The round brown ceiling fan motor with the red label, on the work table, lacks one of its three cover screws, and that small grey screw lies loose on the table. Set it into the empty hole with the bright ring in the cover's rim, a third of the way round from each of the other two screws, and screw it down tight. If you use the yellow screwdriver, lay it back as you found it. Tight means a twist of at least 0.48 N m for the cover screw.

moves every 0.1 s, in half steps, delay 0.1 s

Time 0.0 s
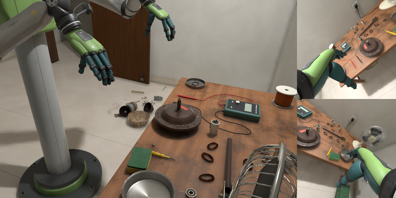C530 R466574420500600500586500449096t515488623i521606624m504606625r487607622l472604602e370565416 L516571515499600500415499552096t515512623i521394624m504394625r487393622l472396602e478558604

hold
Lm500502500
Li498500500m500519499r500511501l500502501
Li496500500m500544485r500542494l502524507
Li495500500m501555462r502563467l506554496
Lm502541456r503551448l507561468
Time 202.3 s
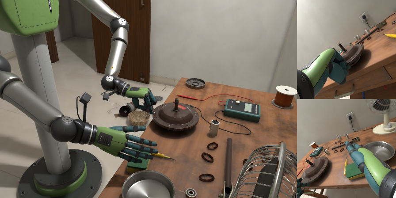C530 R495623407554550568579497439027t559602574i526641599m504648608r483640602l459615593e382575431 L509639468554582483421557524000t521456580i518455624m506456575r490460566l478462560e470571556

Rt489472514i491429526m500411503r504432511l507464513
Rt476460508i496422512m502406466r506409477l516430495 Li497479505
Rt468458496i499449501m503443454r506432451l518433466
Rt477470493i500479497r503471456l505462458 Li497479504
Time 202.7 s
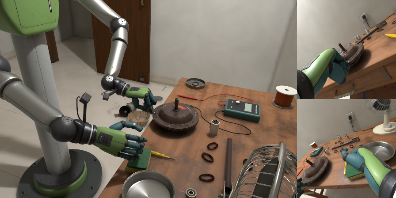C530 R495623407554550568579497439000t547576589i516573629m504561610r487568614l472577604e382575431 L509639468554582483421557524000t521456580i518454624m506456575r490460566l478462560e470571556

Ri500495499m501497491l505491475 Li497480504
Rt494495497i501497499m500499494r500499493l503500491
Rt497498498r500500495l501500496 Li497484503
Rt497498499i500497499 Li497483503
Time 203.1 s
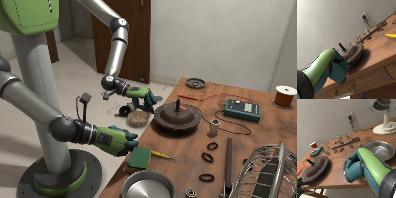C530 R495623407554550568579497439000t523546581i517550625m506543577r490540568l477538562e382575431 L510639468554582483421557524000t521456580i517449625m506456575r490460566l478462560e470571556

R505500503490500503500i500497499 L505492503502508501500i497485503
R512502505474502505500m500500499 L495488506505522503500
R519502507467504508500i500499500 L495482512506530505500i498488502
R523502508465504508500 L499478519506532505500i498492501e539460555
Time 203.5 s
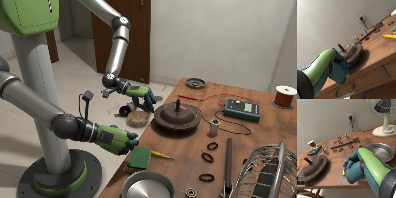C530 R496623407553557563579493439000t521544581i517548624m506543575r490540566l477539560e380576431 L509638468552583480423555531000t521456580i516445627m506456575r490460566l478462560e473569560

R526502509465502508500 L510476526506532507500i499497500e540452557
R526504509465502508500 L517476528506532507500i501506499
R528506511465504508500e513478488 L524476531506532507500i502512498
R528508511464504506500 L527478530506532507500i502511498
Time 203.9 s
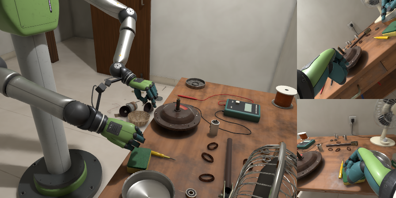C530 R501625409550575544579482441000t521544581i517548625m506543574r490540566l477539560e381574429 L510634473543586473431550551000t521456580i515439627m506456575r490460566l478462560e481560572

R528512511464502506500 L533480528506532507500
R528514511465502508500 L538482524506532507500i501505499
R525518507465504508500 L544486521506532507500
R521522506465504508500 L545490518506532507500
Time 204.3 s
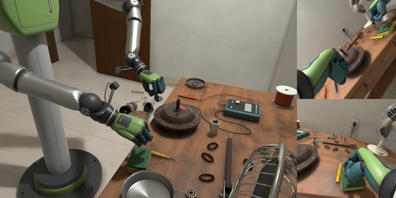C530 R507628410546586521579471446000t521544581i517548624m506543574r490540566l477539560e386572430 L516629478531589468443545569000t521456580i517451625m506456575r490460566l478462560e485550583

R513528502465504508500 L543494512506530507500
R511528503463504509500 L544498508506530507500
R509526502463504509500 L542502507506532507500
R506524500467502508500 L535508506506532507500
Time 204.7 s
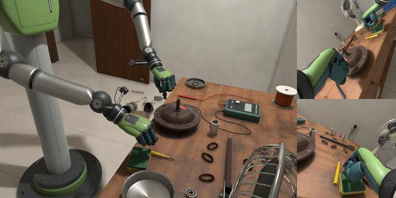C530 R511633410541591497580462452000t521544581i517548624m506543574r490540566l477539560e391576441 L526628481519592466459539582000t521456580i518452624m506456575r490460566l478462560e486547586

R504522499476502505500 L523516506506522505500
R502520499 L509522502502512501500
R502512499 L502516501
L500506500
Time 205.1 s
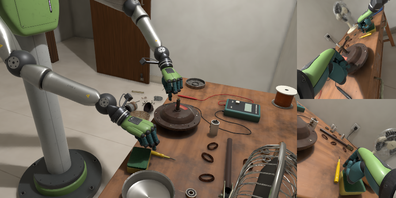C530 R512638410538591481580458458000t521544581i517548624m506543574r490540566l477539560e396578449 L531631482511594467473535590000t521456580i518452624m506456575r490460566l478462560e484552583

hold
hold
hold
R504508499
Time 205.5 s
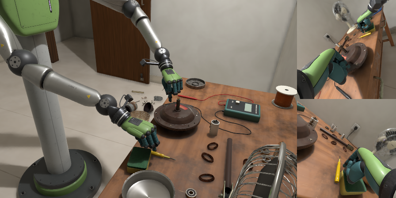C530 R512638410538591481580458458000t521544581i517548624m506543574r490540566l477539560e396578450 L531632482511594467473535590000t521456580i518452624m506456575r490460566l478462560e484553583

R509514502 L500500500
R507510504
hold
hold
